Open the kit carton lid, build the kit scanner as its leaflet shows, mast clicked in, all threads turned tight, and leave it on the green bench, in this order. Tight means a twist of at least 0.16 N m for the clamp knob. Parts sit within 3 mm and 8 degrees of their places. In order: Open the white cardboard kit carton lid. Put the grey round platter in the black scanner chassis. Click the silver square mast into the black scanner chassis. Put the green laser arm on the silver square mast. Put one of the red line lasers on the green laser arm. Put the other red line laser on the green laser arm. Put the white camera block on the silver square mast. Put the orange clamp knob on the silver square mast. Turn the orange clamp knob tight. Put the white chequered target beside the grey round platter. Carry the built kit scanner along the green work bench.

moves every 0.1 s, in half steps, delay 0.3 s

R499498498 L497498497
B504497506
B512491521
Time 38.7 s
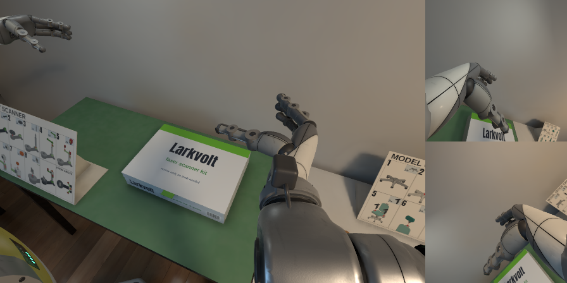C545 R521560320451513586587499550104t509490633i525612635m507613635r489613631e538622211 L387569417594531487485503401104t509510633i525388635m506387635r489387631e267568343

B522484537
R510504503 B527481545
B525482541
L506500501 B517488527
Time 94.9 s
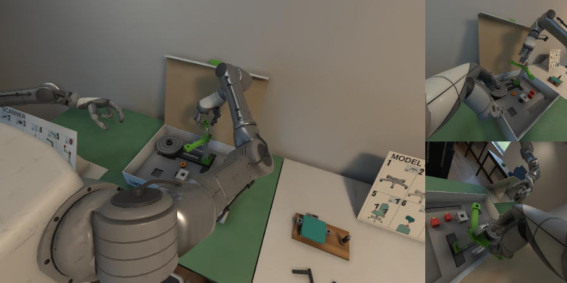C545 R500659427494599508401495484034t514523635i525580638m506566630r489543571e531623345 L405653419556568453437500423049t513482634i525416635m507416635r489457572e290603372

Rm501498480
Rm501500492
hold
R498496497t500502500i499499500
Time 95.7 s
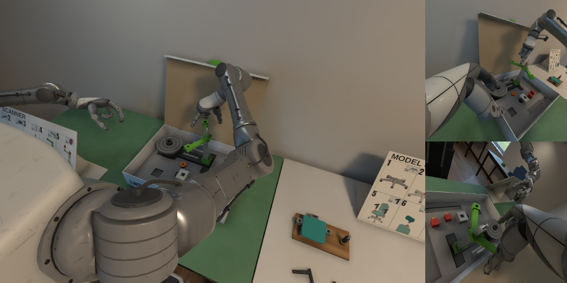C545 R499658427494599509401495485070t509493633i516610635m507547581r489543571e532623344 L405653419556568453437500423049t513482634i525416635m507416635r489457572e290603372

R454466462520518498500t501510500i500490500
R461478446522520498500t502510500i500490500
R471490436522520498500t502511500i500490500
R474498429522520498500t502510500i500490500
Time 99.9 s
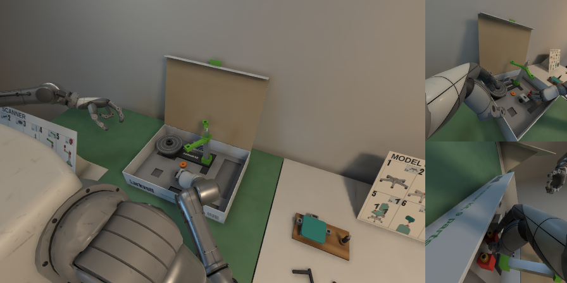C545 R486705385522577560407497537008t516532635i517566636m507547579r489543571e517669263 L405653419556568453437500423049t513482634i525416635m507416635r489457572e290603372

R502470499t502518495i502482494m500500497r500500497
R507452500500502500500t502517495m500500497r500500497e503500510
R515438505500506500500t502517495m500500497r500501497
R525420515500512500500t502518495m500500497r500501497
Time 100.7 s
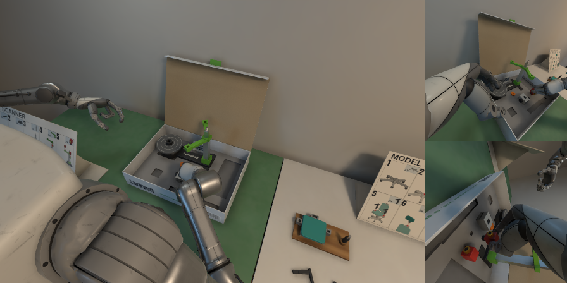C545 R490689387526577559410497543007t516533634i517566635m507547572r489545563e520668268 L405653419556568453437500423049t513482634i525416635m507416635r489457572e290603372

R546396526501520497500t502517495r500501499e520484572
R545398529501522497500t502517495e523480582
R544406539499526498500t502517495e515478591
R537434569501540497500t502518494e482486611
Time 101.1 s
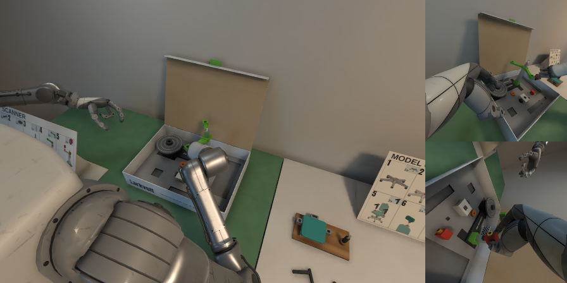C545 R502664394536576554418499557007t516534634i517566635m507548568r489546561e525665281 L405653419556568453437500423049t513482634i525416635m507416635r489457572e290603372

R526468599501554497500t502518494e447492625
R509492613500560496500t502518494
R490502616501560495500t501517495
R459510606501552495500t501517495e449460614
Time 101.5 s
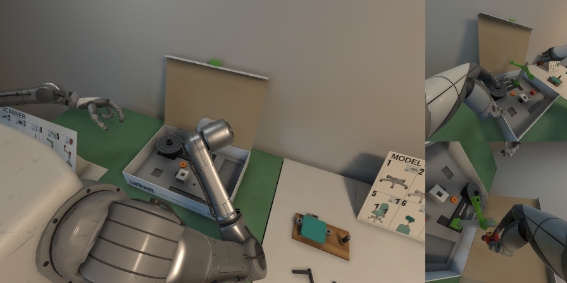C545 R510650405548576544433499574008t516534634i517566635m507548568r489546560e521662304 L405653419556568454437500423049t513482634i525416635m507416635r489457572e290603372

R436516592501542495500t501517495e484438605
R439518578503536493500t502518494e488436593
R448518566502530496500t502518494e481440581
R465520542502518499500t501518494e490456553
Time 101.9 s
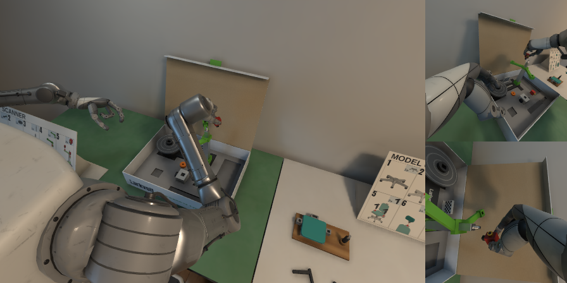C545 R506651429563575520469501595008t516533634i517566635m507548568r489546560e510654329 L405653419556568453437500423049t513482634i525416635m507416635r489457572e290603372

R480522521502508499500t501517495e504472526
R493516504t501517495e508488509
Rt501517495
Rt501518494
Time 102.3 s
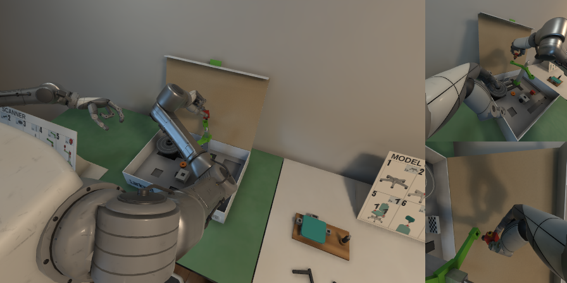C545 R497655441568573507488501599007t516534634i517566635m507548568r489546560e508644341 L405653419556568453436500423049t513482634i525416635m507416635r489457572e290603372

R501500497t501518494
Rt501518494
Rt501517495
Rt501517495
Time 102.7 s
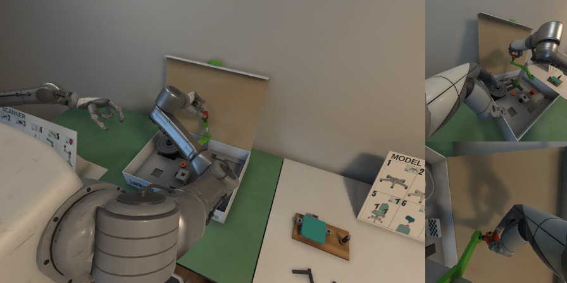C545 R496657441568573508488501599008t516533634i517566635m507548568r489546560e509644341 L405653419556568453437500423049t513482634i525416635m507416635r489457572e290603372

R501498497t501517495
Rt501518494
Rt501518494
Rt501518494
Rt501517495
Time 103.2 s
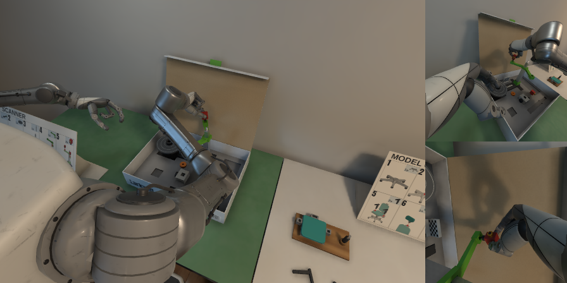C545 R496657441568573508488501599008t516534634i517566635m507548568r489546560e509644341 L405653419556568453437500423049t513482634i525416635m507416635r489457572e290603372

R502500499t501517495
R503504498497500502500t501517495
R503506498t501518494
R502508499498502501500t501518494
R501508497t501518494
R502506496t501517495
R502508496t501517495
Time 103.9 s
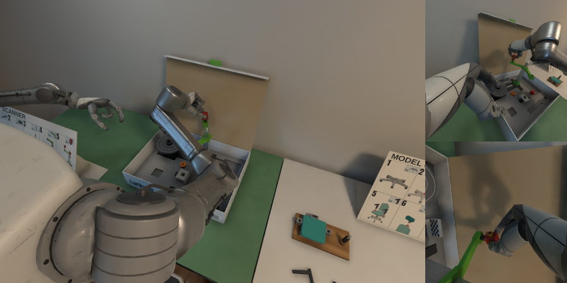C545 R496658441567574506488503599008t516533634i517566635m507548568r489546560e509644342 L405653419556568453437500423049t513482634i525416635m507416635r489457572e290603372

R502508496t501517495
R501508497498498501500t501518494
R502508499497498502500t501518494
R502508499496500500500t501518494
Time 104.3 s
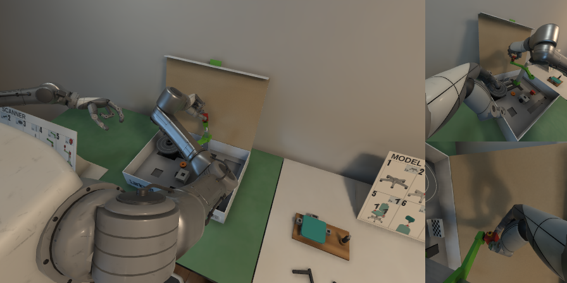C545 R496661441567574506489503599008t516533634i517566635m507548568r489546560e508644341 L405653419556568453437500423049t513482634i525416635m507416635r489457572e290603372

R500506500496500500500t501517495
R500506500494500501500t501517495
R502506499495500503500t501517495
R502506499497498502500t501518494
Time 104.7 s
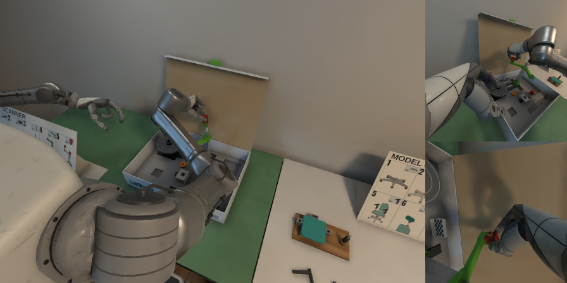C545 R496663442567574504488506599008t516534634i517566635m507548568r489546560e508644342 L405653419556568453437500423049t513482634i525416635m507416635r489457572e290603372

Rt501518494i503483494
R501504497t501518494
Rt501518494
Rt501518495
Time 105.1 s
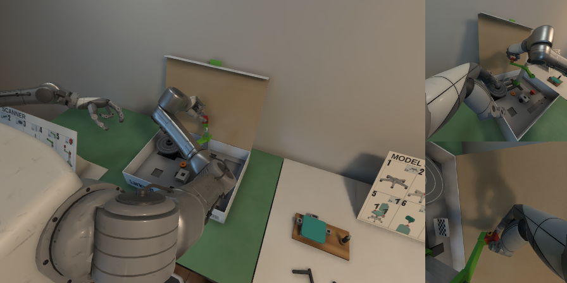C545 R496664442566575502487509599008t516533634i517566635m507548568r489546560e507644342 L405653419556568453437500423049t513482634i525416635m507416635r489457572e290603372

R501498497t501518494
Rt501518494
Rt501518494
Rt501518495
Rt501518495
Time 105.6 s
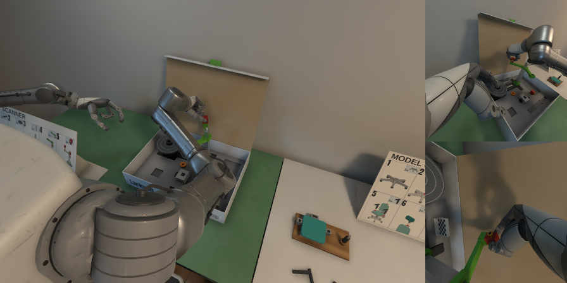C545 R496664442566575502487509599008t516533634i517566635m507548568r489546560e507643342 L405653419556568453437500423049t513482634i525416635m507416635r489457572e290603372

R501498497t501518495
Rt501518494
Rt501518494
Rt501518494
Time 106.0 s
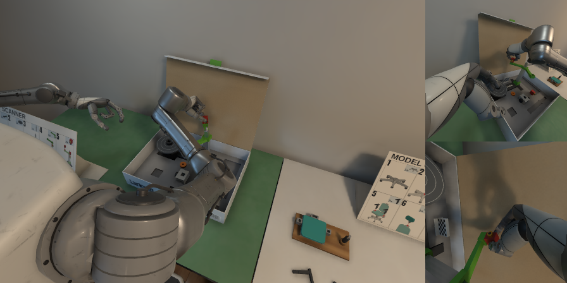C545 R496664442566575502487509599008t516533634i517566635m507548568r489546560e507643342 L405653419556568453437500423049t513482634i525416635m507416635r489457572e290603372

Rt501514496i502486496
Rt500505499i501495499
Rt500499500i500501500
hold
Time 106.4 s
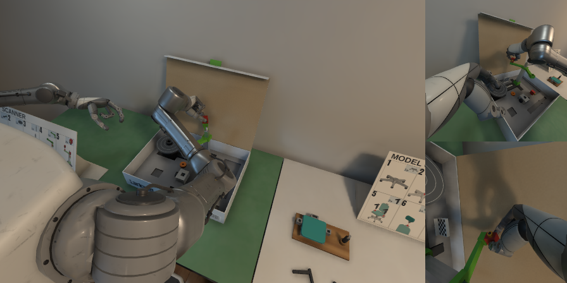C545 R496664442566575502487509599008t516533634i517566635m507548568r489546560e507643342 L405653419556568453437500423049t513482634i525416635m507416635r489457572e290603372

hold
Rt500499500i500501500
Rt500498500i500502500
Rt499494500i499507500m500500502r500499503
Rt499495500m500497505r500498506
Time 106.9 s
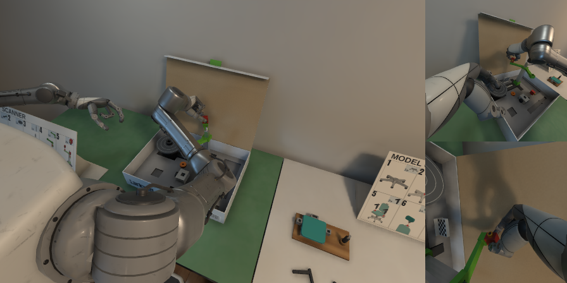C545 R496664442566575502487509599011t515531634i517568636m507548568r489546560e507644342 L405653419556568453437500423049t513482634i525416635m507416635r489457572e290603372

Rt500498500m500499507r500498508
Rm500500504r500498507
Rm500500503r500499505
Rm500500502
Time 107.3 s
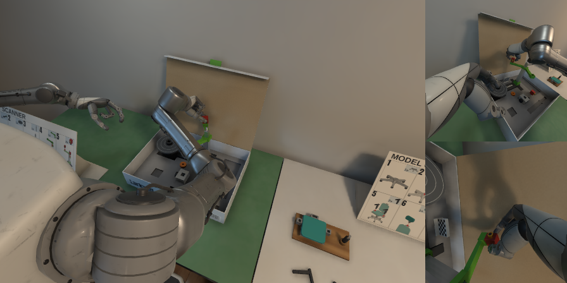C545 R496664442566575502487509599018t514526634i516574636m507547571r489545564e507644342 L405653419556568453437500423049t513482634i525416635m507416635r489457572e290603372

R502486496m500500502
R504474495m500500502r500500501
R516470492496498505500m500500502e523482507
R536474486493492511500m500500502e541480499
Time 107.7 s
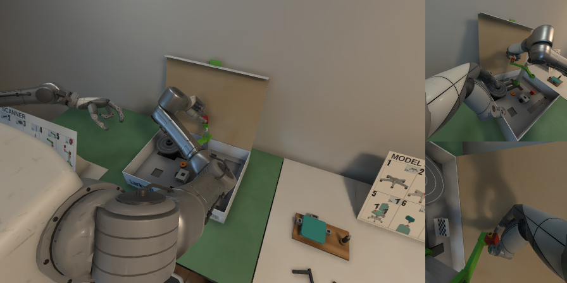C545 R496663442566575502487509599018t515527634i516575636m507546575r489543571e507643342 L405653419556568453437500423049t513482634i525416635m507416635r489457572e290603372

R566490477486484520500m500500502e561490477
R589508466482478529500m500500502e573498459
R587516443479474538500m500500502
R569516424475470543500
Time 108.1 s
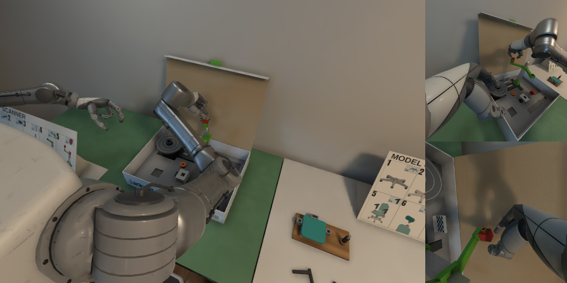C545 R501658440561579502482512598018t515527634i516575636m507546577r489543571e516641341 L405653419556568453437500423049t513482634i525416635m507416635r489457572e290603372

R542512407472466547500m499501502e575492439
R521510399472464547500e566490439
R513506397472466547500e549496445
R511506398470466548500e535500453
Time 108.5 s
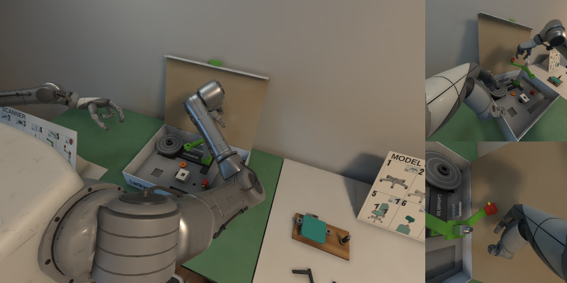C545 R517663427537593497458519589018t515527634i516575636m507546579r489543571e533641327 L405653419556568453437500423049t513482634i525416635m507416635r489457572e290603372

R507510398470466548500
R498518403470466548500
R479542422472470542500e507506477
R459568443477474535500e499508487
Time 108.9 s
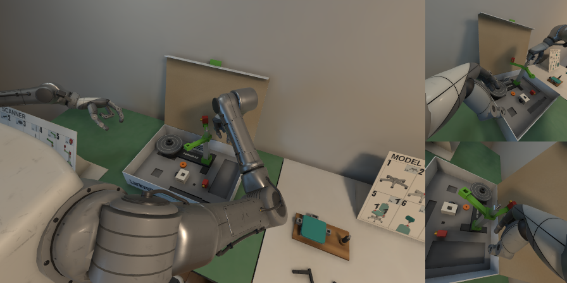C545 R518665405508598484430517570018t515527634i516575636m506547580r489543571e542642315 L405653419556568454437500423049t513482634i525416635m507416635r489457572e290603372

R446584460481480527500
R443588471484484524500
R447580478488486519500
R454568481490490515500
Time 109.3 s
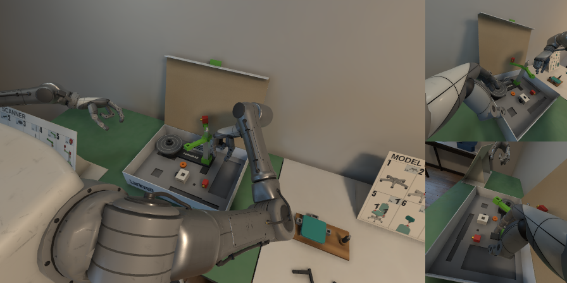C545 R511675389486593466414505551018t515527634i516575636m506547580r489543571e541645311 L405653419556568454437500423049t513482634i525416635m507416635r489457572e290603372

R468552486494494510500
R486536492499496505500
R498518497
R501506497
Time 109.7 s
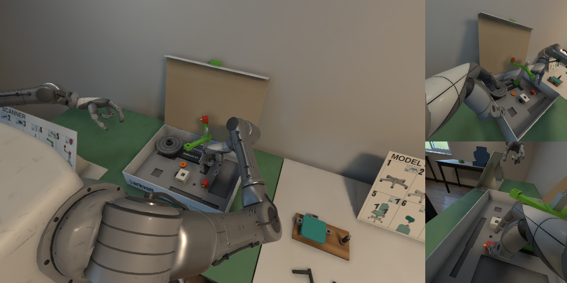C545 R500692385477587456410498543018t515527634i516575636m506547580r489543571e534650312 L405653419556568453437500423049t513482634i525416635m507416635r489457572e290603372

hold
hold
R501514497
R502528496
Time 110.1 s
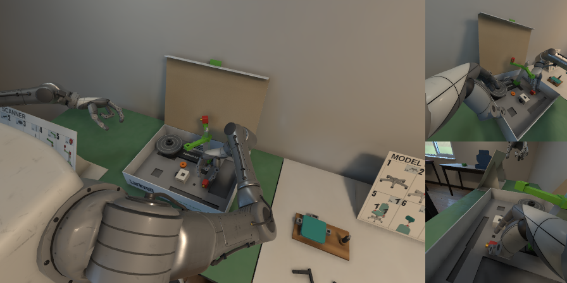C545 R499696385477587456409497542018t515527634i516575636m506547580r489543571e533651312 L405653419556568453437500423049t513482634i525416635m507416635r489457572e290603372

R501532497
R501528497
R501524497
R502520496t500502500i500497500
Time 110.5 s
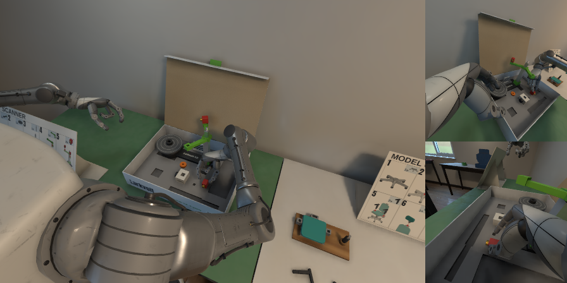C545 R499701385477587456409497542018t515527634i516575636m506547580r489543571e532652313 L405653419556568453437500423049t513482634i525416635m507416635r489457572e290603372

R502512496t501505500i500493500
Rt501508500i500493500
Ri500493499
Ri501493499
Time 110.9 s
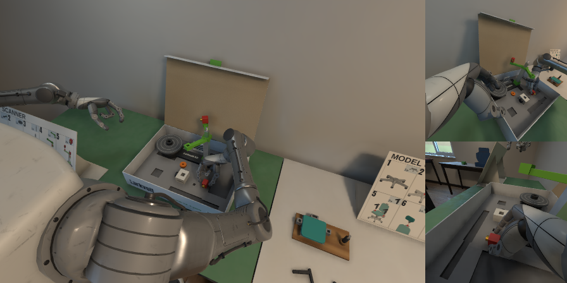C545 R499705384477587456409497542015t515529634i516573636m506547580r489543571e531652313 L405653419556568453437500423049t513482634i525416635m507416635r489457572e290603372

Rt500502499
Rt501509497i502489497m500500497r500501498
Rt501516495i502485495r500500497
R501496497t502518494i503484494m500500496r500500497
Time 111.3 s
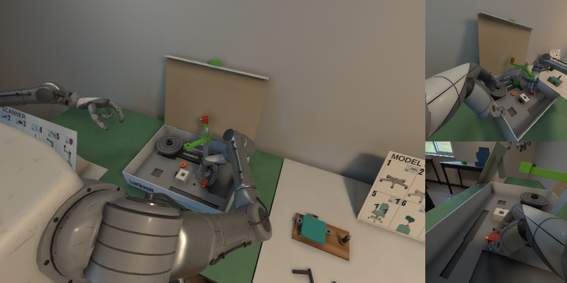C545 R499705384477587456409497542009t515532635i517567636m506547581r489543571e531652313 L405653419556568453437500423049t513482634i525416635m507416635r489457572e290603372

R501484497t502518494i503484494m500500497r500500497
R498470497t502518495m500500497r500500497
R488460488499510498500t502517495i502483494m500500497r500500497
R474456476499522498500t501517495m500500497r500501497
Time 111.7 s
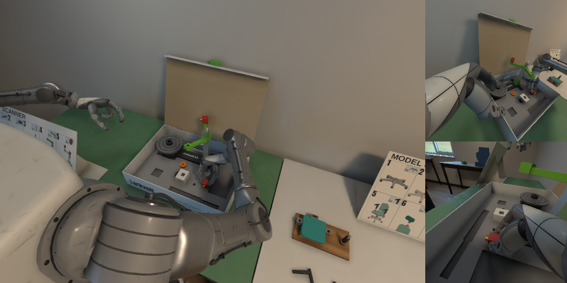C545 R499704384477587456409497542007t516534634i518566635m506547576r489544568e531652313 L405653419556568453437500423049t513482634i525416635m507416635r489457572e290603372

R451460457499540498500t502517495i501483494m500500497r500501497
R430464446499556498500t502517495m500500497r500501497
R434458456499566498500
R446450476500568500500t502517495m500500497r500501498e455546413
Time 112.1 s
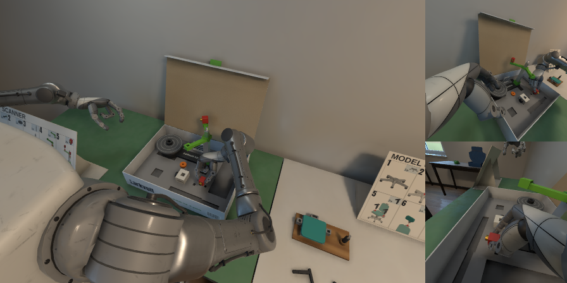C545 R493696380472587460417499556007t516534634i517566635m507547573r489544564e532656302 L405653419556568453436500423049t513482634i525416635m507416635r489457572e290603372

R460444499500566500500e444540441
R469440511499566498500e439536464
R473436516501566497500t502518495m500501498r500501499e432534484
R474436518501568497500e423534499
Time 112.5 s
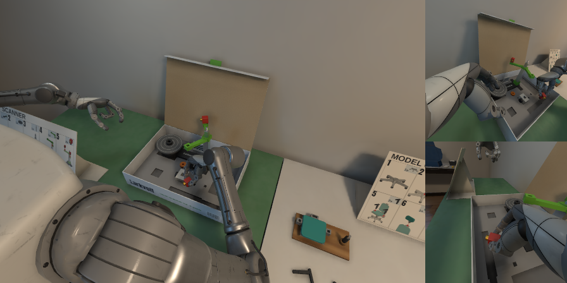C545 R480685375458588477453500588007t516533634i517566635m507548569r489545561e524666282 L405653419556568453437500423049t513482634i525416635m507416635r489457572e290603372

R474436518501568497500e414530516
R475434520500568496500e413524533
R478436522500566496500e447510548
R484440528500566496500e490494564
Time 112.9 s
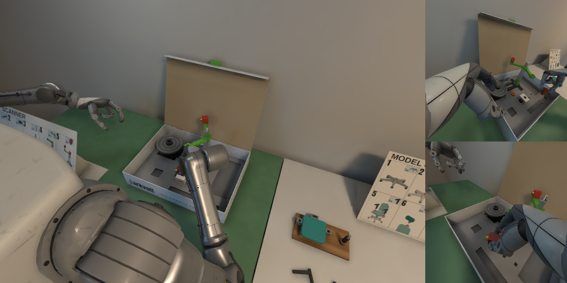C545 R475672381454589500502501600008t516534634i517566635m507549567r489546560e508673281 L405653419556568453436500423049t513482634i525416635m507416635r489457572e290603372

R501446541500566496500e515480584
R520452553501566497500e523470598
R534462561501560497500e528464597
R540474560500550496500e521464585
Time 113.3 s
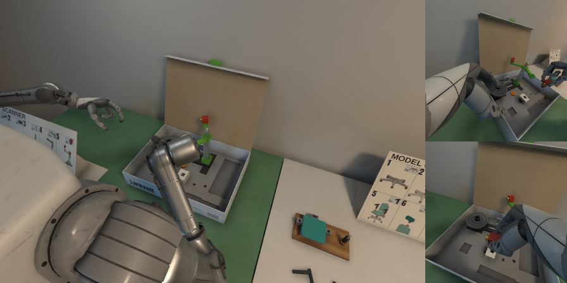C545 R472659388462590521549501587008t516534634i517566635m507549567r489546560e503672293 L405653419556568453437500423049t513482634i525416635m507416635r489457572e290603372

R532490542498534497500e507478551
R520506521499520498500e498492520
R510508506
R503502498502502499500
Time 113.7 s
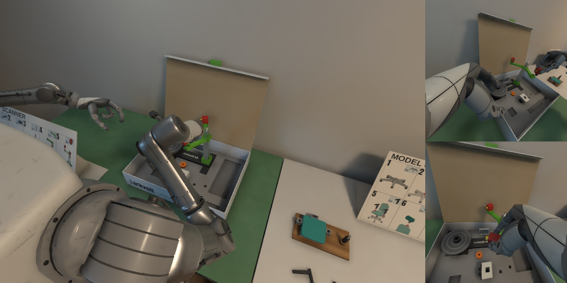C545 R480654401473591533577500563008t516534634i517566635m507549567r489546560e506666310 L405653419556568453437500423049t513482634i525416635m507416635r489457572e290603372

hold
hold
R502500499
R503502501497498507500e509496504
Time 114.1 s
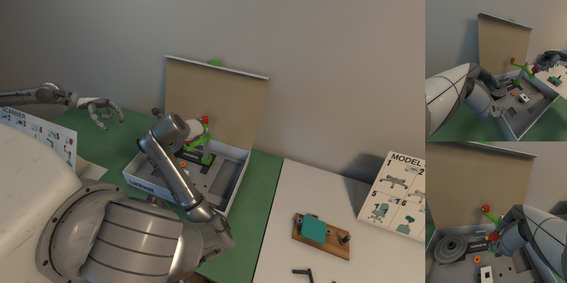C545 R481655402475591534580499560008t516534634i517566635m507549567r489546560e506666310 L405653419556568453437500423049t513482634i525416635m507416635r489457572e290603372

R505506501496496512500
R507506500496498509500e512498500
R503508498
R502508496
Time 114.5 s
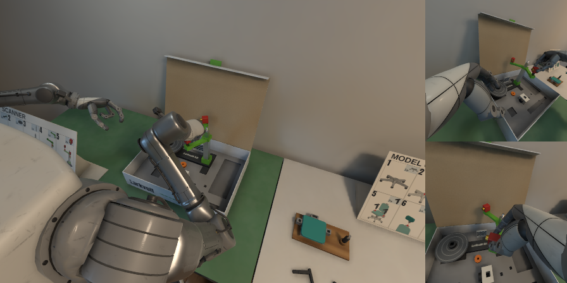C545 R481656403471590532579504561008t516534634i517566635m507549567r489546560e507666310 L405653419556568453437500423049t513482634i525416635m507416635r489457572e290603372

R501510497
R501510497
R501510495
R501508495504498500500
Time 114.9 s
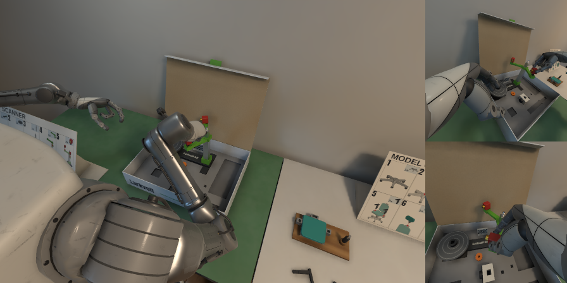C545 R482658403469590531579506561008t516534634i517566635m507549567r489546560e508666309 L405653419556568453437500423049t513482634i525416635m507416635r489457572e290603372

R499508494508498498500
R499508494507500496500
R499510494507500496500
R499510494510500497500
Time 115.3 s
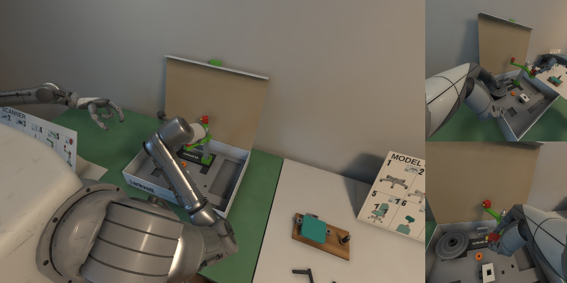C545 R481660402470589533578503562008t516534634i517566635m507549567r489546560e509667306 L405653419556568453437500423049t513482634i525416635m507416635r489457572e290603372

R499510494510500497500
R499510494507500496500
R499512494507500496500
hold
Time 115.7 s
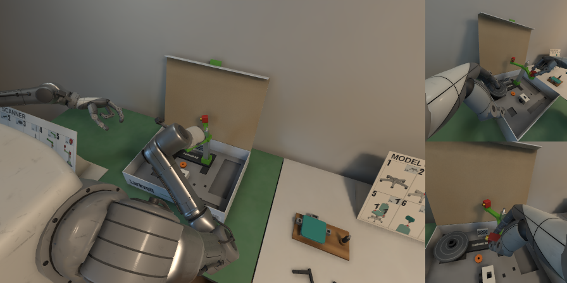C545 R481663402473588539578497562008t516534634i517566635m507549567r489546560e509668301 L405653419556568453437500423049t513482634i525416635m507416635r489457572e290603372

hold
hold
R502498499500500500500
hold
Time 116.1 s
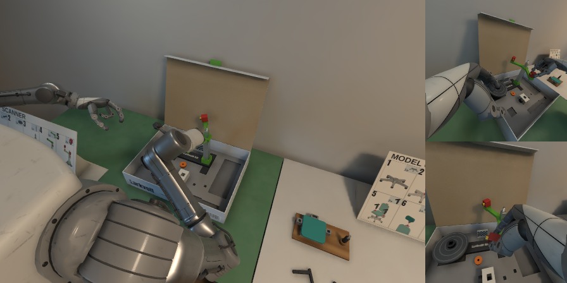C545 R481663401474587541578494562008t516534634i517566635m507549567r489546560e509669299 L405653419556568453437500423049t513482634i525416635m507416635r489457572e290603372

R501500497
hold
R501498497
hold
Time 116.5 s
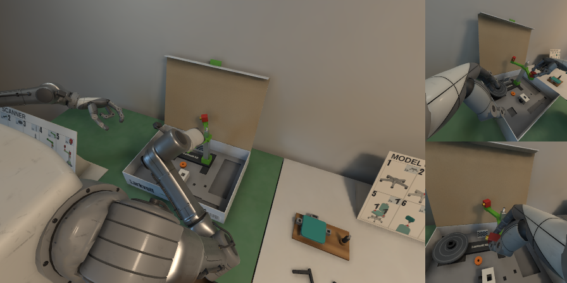C545 R481663401474587541578494562008t516534634i517566635m507549567r489546560e509669299 L405653419556568453437500423049t513482634i525416635m507416635r489457572e290603372

hold
hold
Rt502517494i502485495
Rt501508498i501493498
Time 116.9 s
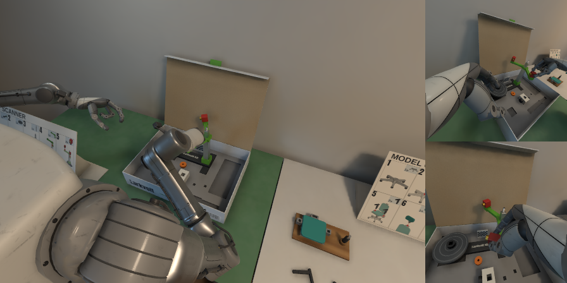C545 R481663401474587541578494562008t516534634i517566635m507549567r489546560e509669299 L405653419556568453437500423049t513482634i525416635m507416635r489457572e290603372

Rt500499500i500499500
Ri500501500
hold
Rt500500499i500501500
Rt500499500i500501500
Rt499495500i500505500m500500501r500499501
